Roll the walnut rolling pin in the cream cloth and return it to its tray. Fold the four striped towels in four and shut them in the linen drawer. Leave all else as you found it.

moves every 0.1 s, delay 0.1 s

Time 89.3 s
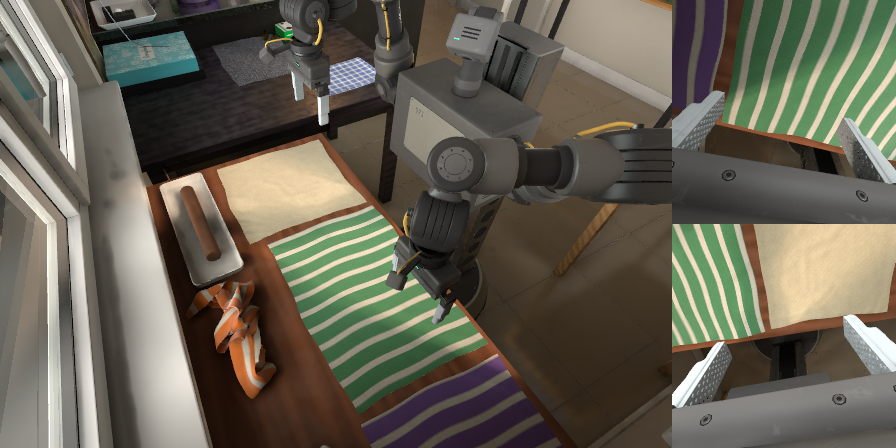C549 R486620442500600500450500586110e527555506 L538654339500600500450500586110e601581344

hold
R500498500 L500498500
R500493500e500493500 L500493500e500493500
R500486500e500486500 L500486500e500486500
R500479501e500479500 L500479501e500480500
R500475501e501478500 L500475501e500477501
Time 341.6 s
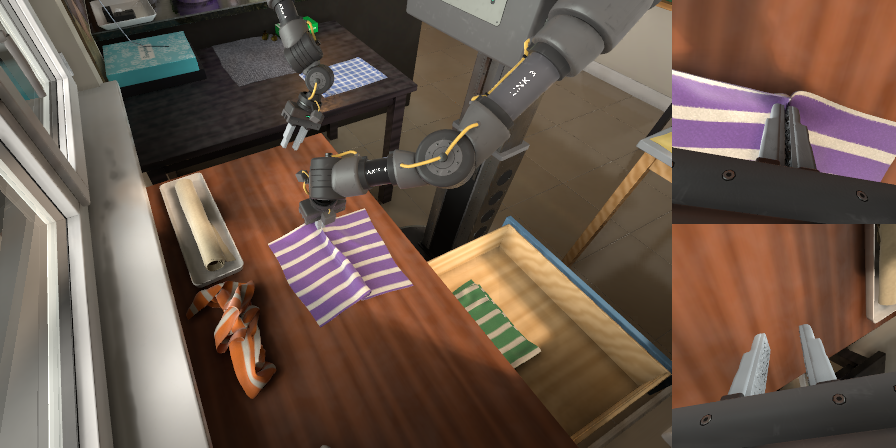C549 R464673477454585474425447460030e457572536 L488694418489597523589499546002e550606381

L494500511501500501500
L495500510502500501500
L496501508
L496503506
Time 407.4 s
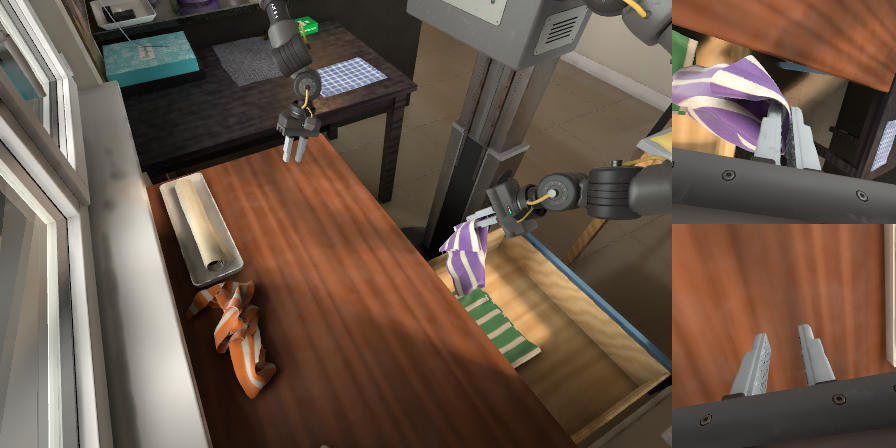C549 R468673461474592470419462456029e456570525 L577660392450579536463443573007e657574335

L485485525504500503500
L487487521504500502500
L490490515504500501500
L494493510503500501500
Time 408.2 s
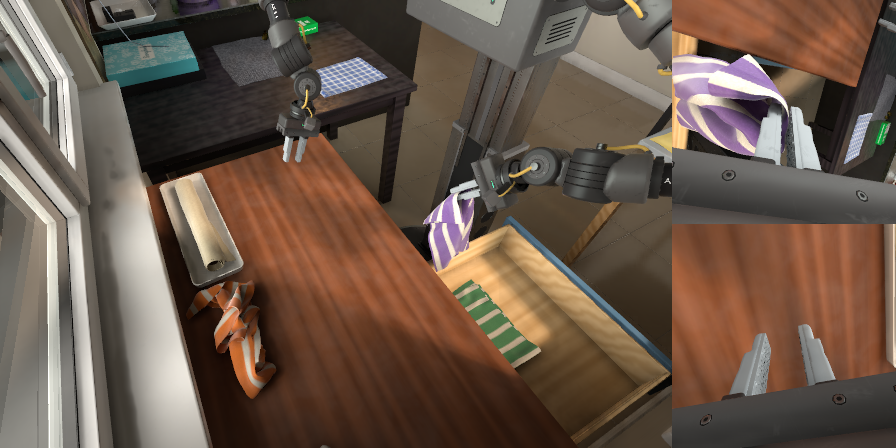C549 R468673461474592470419462456029e456570525 L569652404447573543465435568007e654581336

L500500500
hold
hold
hold
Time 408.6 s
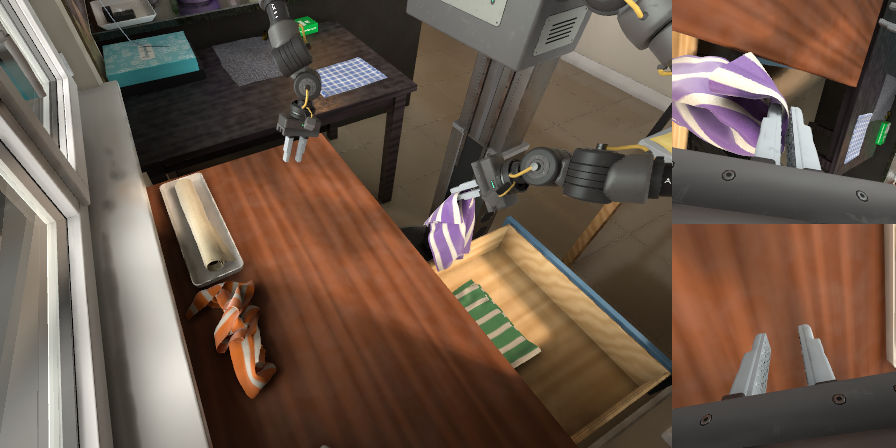C549 R468673461474592470419462456029e456570525 L569652404447573543465435568007e654581336

hold
hold
hold
hold
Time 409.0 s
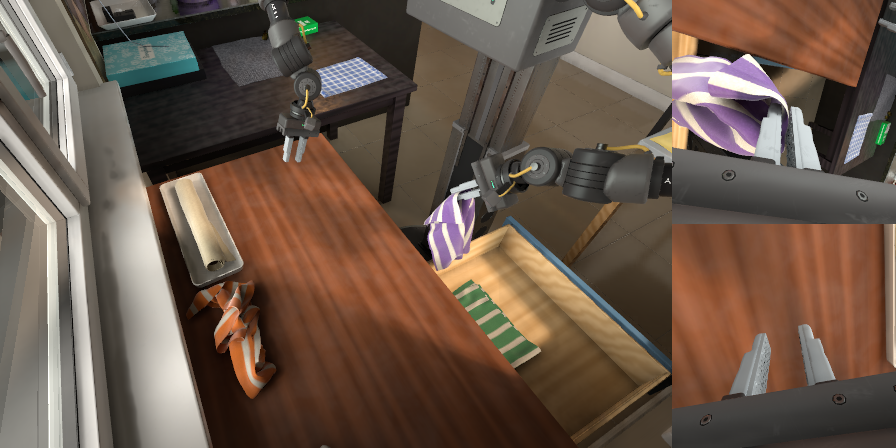C549 R468673461474592470419462456029e456570525 L569652404447573543465435568007e654581336

hold
hold
hold
hold
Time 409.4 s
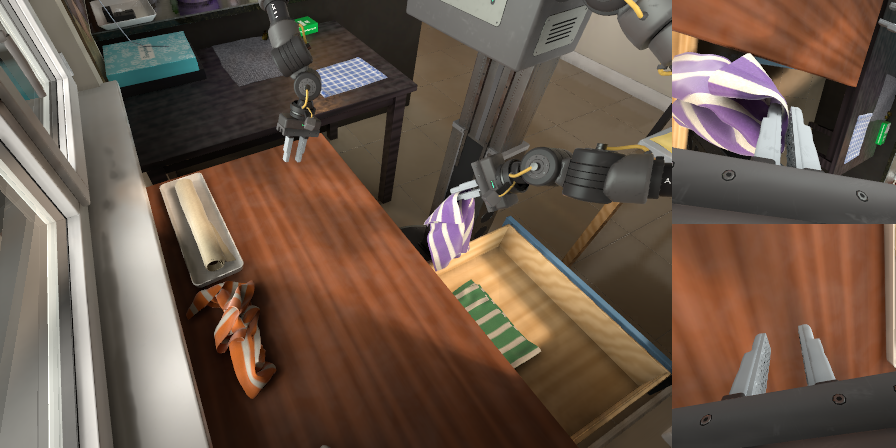C549 R468673461474592470419462456029e456570525 L569652404447573543465435568007e654581336

hold
hold
hold
hold
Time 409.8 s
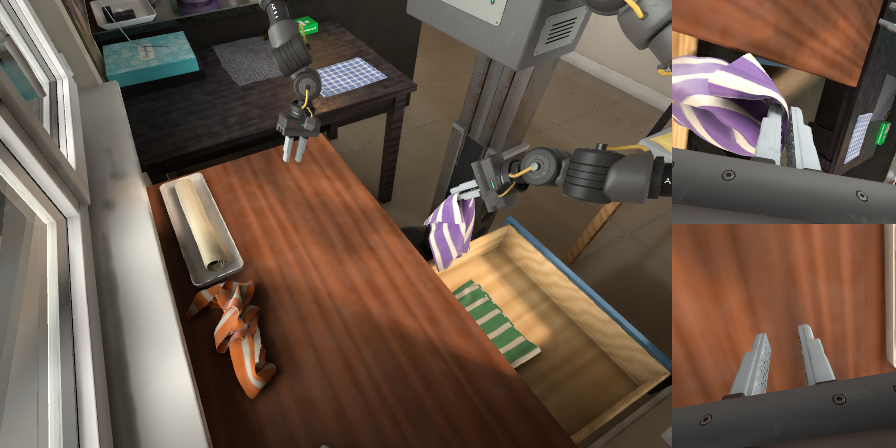C549 R468673461474592470419462456029e456570525 L569652404447573543465435568007e654581336

hold
hold
hold
hold
hold
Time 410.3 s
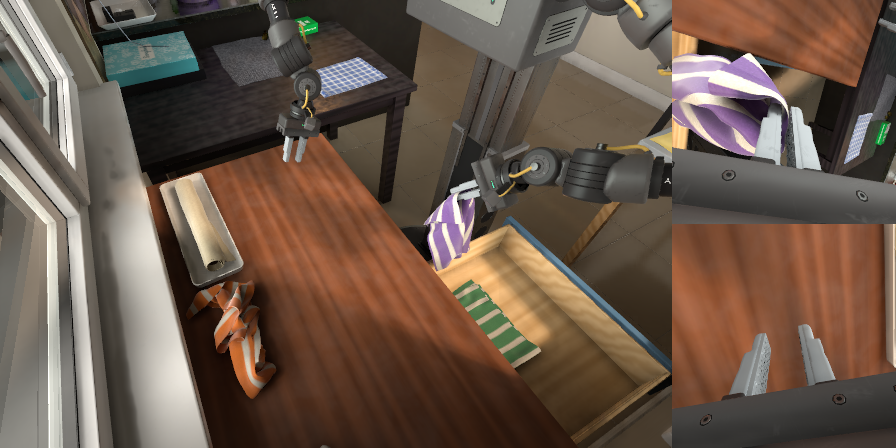C549 R468673461474592470419462456029e456570525 L569652404447573543465435568007e654581336

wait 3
L498498499497501502500
L496497498495502503500
L492494497493504505500
L489492496492504506500
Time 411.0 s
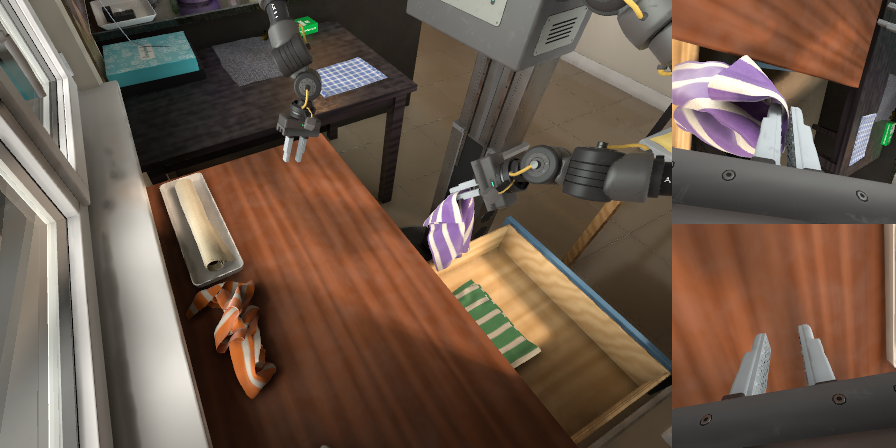C549 R468673461474592470419462456029e456570525 L568651403446574540468438571007e654582337

L486490494490504506500
L483489493489505507500
L481487492489505507500
L479486491489505507500
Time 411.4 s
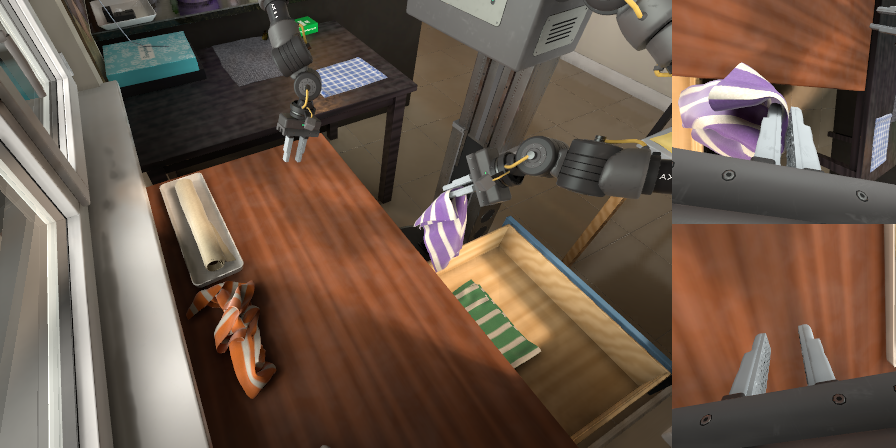C549 R468673461474592470419462456029e456570525 L562647401442574534479446581007e652583337

L479486491489505507500
L478487491489506508500
L479488491489506508500
L480489491488505507500
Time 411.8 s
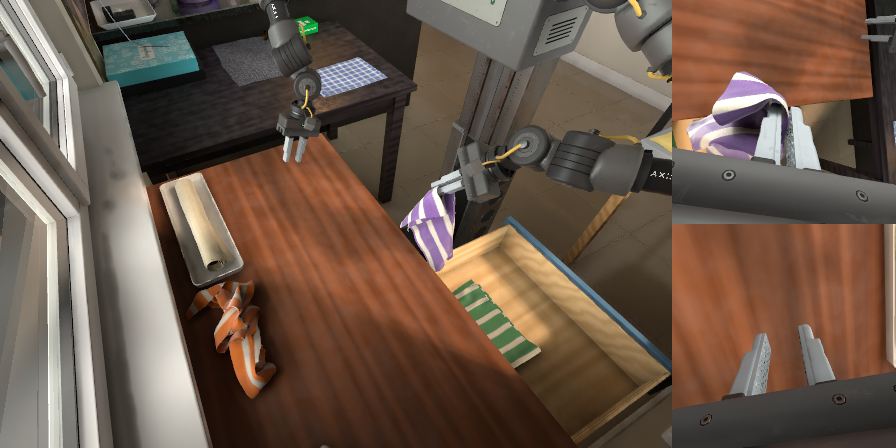C549 R468673461474592470419462456029e456570525 L555642398437572528489456589007e648586336

L481490493489505506500e486505497
L481492496489505505500e473495487
L480492495488505504500e462484478
L478491494487505503500e459485479
